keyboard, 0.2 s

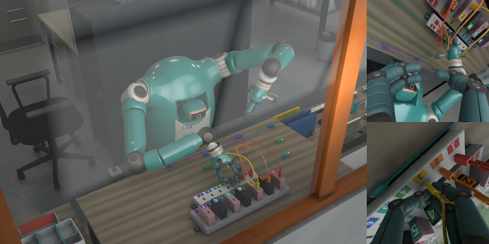R 166 1186 1317, 47 84 -27, 88 -48 5, 0, tips 0 -1 138, 12 15 146, -12 -10 139. L 224 947 1448, -34 94 2, -40 -13 -91, 24, tips 0 21 129, 12 -20 130, -12 -19 130. Base. Camera 1233, -2 55 83, 100 4 0

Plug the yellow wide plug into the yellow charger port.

R> a1 r5 thumb 0 -5 4 index 0 5 3 middle 0 7 5 L> d8 f8 w20 k2 e11 l6 x5 thumb 0 -2 0 index 0 2 0 middle 0 1 0
